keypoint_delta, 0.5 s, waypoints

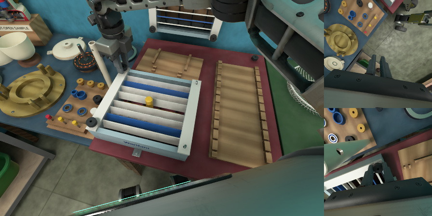R -137 350 396, 0 100 0, 42 0 91, 26. L -409 159 143, 0 100 0, 23 0 -97, 13. Base. Head -13 57. Camera 436, 0 84 54, 100 0 0

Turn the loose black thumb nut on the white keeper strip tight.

R500500500502499528498500468 L500500500 B500500500
